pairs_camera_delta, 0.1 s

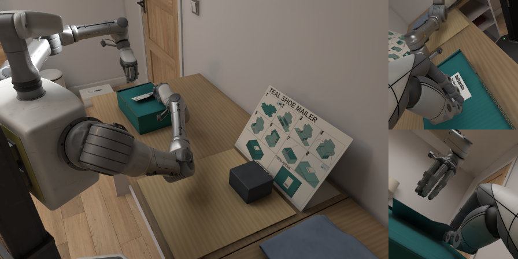R -190 -176 1535, -43 -5 90, -24 -96 -17, 0, tips 18 45 133, 18 57 135, 7 48 68, -11 47 60. L -319 -246 1539, 0 82 57, -51 -49 70, 0, tips 18 -45 134, 25 -56 135, 6 -54 135, -11 -55 131. Base. Camera 857, 0 -82 -57

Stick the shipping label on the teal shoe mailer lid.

R: position x=+0 y=+0 z=+0 thumb thumb_x=+0 thumb_y=+8 thumb_z=-2 index index_x=+1 index_y=-11 index_z=-4 middle middle_x=+0 middle_y=+0 middle_z=+0 ring ring_x=+0 ring_y=-1 ring_z=+0 | L: position x=+6 y=+7 z=-2 grip=+1 thumb thumb_x=+1 thumb_y=-3 thumb_z=-1 index index_x=+0 index_y=+3 index_z=-1 middle middle_x=+0 middle_y=+1 middle_z=+0 ring ring_x=+0 ring_y=+0 ring_z=+0 | base forward=+0 left=+0 turn_left=+0.0
